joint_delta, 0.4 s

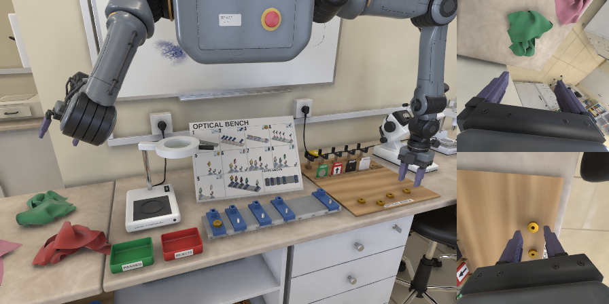R joints -26 90 -67 86 2 4 -23, 25 -642 64, 0 0 -100, -92 -40 1, 44. L joints -41 17 33 129 14 -88 0, 191 592 257, 0 57 -82, -48 72 50, 94. Torso joints 578. Base. Camera -766 142 562, 91 -13 -39, -14 -99 -2

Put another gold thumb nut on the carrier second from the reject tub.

R521430515426466510469500 B500500500
